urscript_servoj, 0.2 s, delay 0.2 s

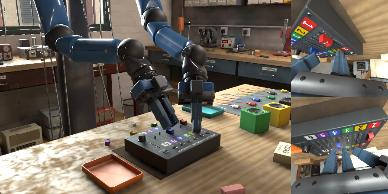R joints -13 13 79 -8 -51 13, 656 -107 73, 67 4 -74, -6 100 0, 17. L joints -17 32 47 29 -40 -42, 697 -49 58, 51 -49 -71, 69 73 0, 0. Torso joints 802. Base. Camera 1139 -571 331, -75 60 -27, 63 78 -1
servoj([-0.2291, 0.2279, 1.3871, -0.1444, -0.8885, 0.2201]) # right
rq_move(209) # right
servoj([-0.3017, 0.5526, 0.8140, 0.5070, -0.6976, -0.7378]) # left
rq_move(255) # left
set_torso([0.802])
set_base([0.000, 0.000, 0.0000])

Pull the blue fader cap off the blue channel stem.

servoj([-0.2259, 0.2452, 1.3181, -0.1471, -0.8383, 0.2251]) # right
servoj([-0.3014, 0.5771, 0.7441, 0.5330, -0.6599, -0.7720]) # left
rq_move(254) # left
